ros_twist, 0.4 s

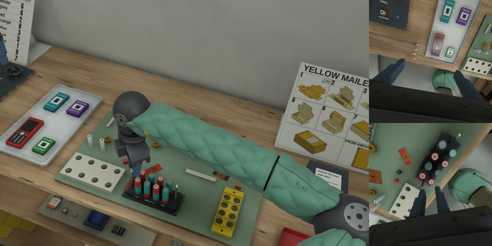R 665 -11 939, 0 0 -100, -70 -72 0, 21. L 748 477 1112, 0 0 -100, 0 -100 0, 110. Camera 122 -286 1689, 70 19 -69, 33 -94 7

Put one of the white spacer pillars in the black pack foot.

right_twist: {linear: {x: 0.112, y: 0.156, z: 0.033}, angular: {x: 0.00, y: 0.01, z: -0.79}}
right_gripper: {position: 0.030}
left_twist: {linear: {x: 0.001, y: 0.001, z: -0.001}, angular: {x: 0.00, y: 0.00, z: 0.00}}
left_gripper: {position: 0.110}
